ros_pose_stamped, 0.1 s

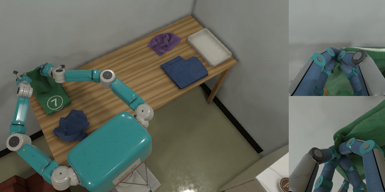R 754 8 1092, 92 20 -35, -34 86 -38, 1, tips 0 -3 123, 13 0 118, 0 11 117, -4 0 127. L 770 141 1092, 88 -17 -43, 18 -73 66, 0, tips 0 4 122, 4 0 125, 0 -9 122, -14 0 119. Base. Camera -362 79 2351, 36 -31 -88, -65 -76 0
right_pose: {position: {x: 0.7541, y: 0.0083, z: 1.0918}, orientation: {x: -0.257, y: 0.779, z: -0.057, w: 0.569}}
right_gripper: {position: 0.0013}
right_thumb: {thumb_x: 0.0000, thumb_y: -0.0033, thumb_z: 0.1232}
right_index: {index_x: 0.0125, index_y: 0.0000, index_z: 0.1183}
right_middle: {middle_x: 0.0000, middle_y: 0.0114, middle_z: 0.1171}
right_ring: {ring_x: -0.0040, ring_y: 0.0000, ring_z: 0.1271}
left_pose: {position: {x: 0.7703, y: 0.1413, z: 1.0916}, orientation: {x: 0.805, y: 0.263, z: 0.465, w: 0.260}}
left_gripper: {position: 0.0000}
left_thumb: {thumb_x: 0.0000, thumb_y: 0.0038, thumb_z: 0.1219}
left_index: {index_x: 0.0044, index_y: 0.0000, index_z: 0.1247}
left_middle: {middle_x: 0.0000, middle_y: -0.0092, middle_z: 0.1219}
left_ring: {ring_x: -0.0143, ring_y: 0.0000, ring_z: 0.1186}
base: {forward: 0.0000, left: 0.0000, turn_left: 0.000}

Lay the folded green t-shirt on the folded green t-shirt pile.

right_pose: {position: {x: 0.7714, y: 0.0027, z: 1.0859}, orientation: {x: -0.249, y: 0.769, z: -0.052, w: 0.587}}
right_gripper: {position: 0.0000}
right_thumb: {thumb_x: 0.0000, thumb_y: 0.0294, thumb_z: 0.0914}
right_index: {index_x: -0.0208, index_y: 0.0000, index_z: 0.0886}
right_middle: {middle_x: 0.0000, middle_y: -0.0186, middle_z: 0.0912}
right_ring: {ring_x: 0.0463, ring_y: 0.0000, ring_z: 0.0682}
left_pose: {position: {x: 0.7874, y: 0.1427, z: 1.0847}, orientation: {x: 0.795, y: 0.263, z: 0.479, w: 0.263}}
left_gripper: {position: 0.0006}
left_thumb: {thumb_x: 0.0000, thumb_y: -0.0266, thumb_z: 0.0934}
left_index: {index_x: -0.0364, index_y: 0.0000, index_z: 0.0720}
left_middle: {middle_x: 0.0000, middle_y: 0.0314, middle_z: 0.0794}
left_ring: {ring_x: 0.0195, ring_y: 0.0000, ring_z: 0.0899}
base: {forward: -0.0001, left: 0.0000, turn_left: 0.000}
